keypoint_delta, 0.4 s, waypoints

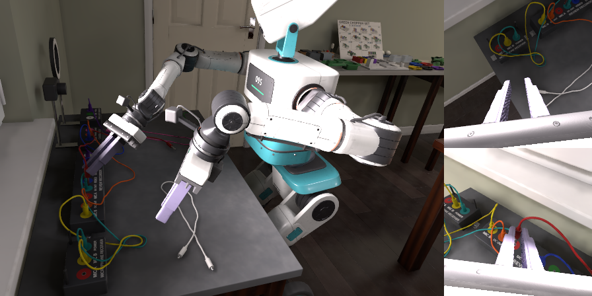R -319 519 780, -55 60 -58, -73 0 69, 13. L -75 448 543, -42 91 5, 11 0 99, 30. Base. Camera 1370, 4 47 88, 100 -9 0

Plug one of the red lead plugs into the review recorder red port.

R494530494494496504512497486 L500500500 B500500500
